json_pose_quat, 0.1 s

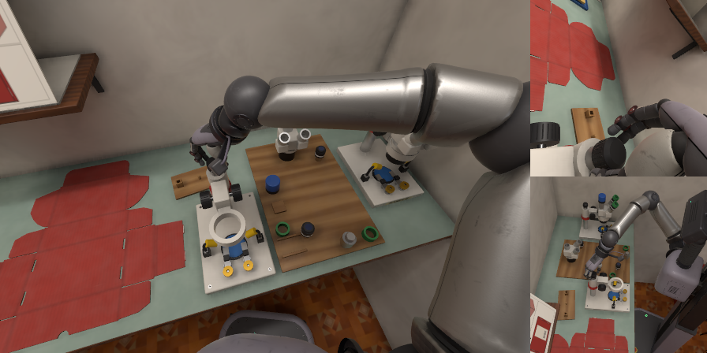R 412 140 223, -1 0 -100, 44 90 -1, 37, tips 12 15 104, 20 64 105, 5 65 105, -8 34 52. Base. Camera 124 5 588, 59 5 -81, 8 -100 0
{"arm": {"position": [0.412, 0.140, 0.223], "rotation": [0.003, -0.223, -0.975, 0.003], "gripper": 0.037, "thumb": [0.012, 0.015, 0.104], "index": [0.020, 0.064, 0.105], "middle": [0.005, 0.065, 0.105], "ring": [-0.008, 0.034, 0.052]}, "base": [0.000, 0.000, 0.000]}

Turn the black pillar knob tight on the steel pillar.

{"arm": {"position": [0.414, 0.139, 0.224], "rotation": [-0.002, 0.061, -0.998, 0.002], "gripper": 0.027, "thumb": [0.013, 0.021, 0.104], "index": [0.019, 0.059, 0.105], "middle": [0.005, 0.060, 0.105], "ring": [-0.008, 0.034, 0.055]}}
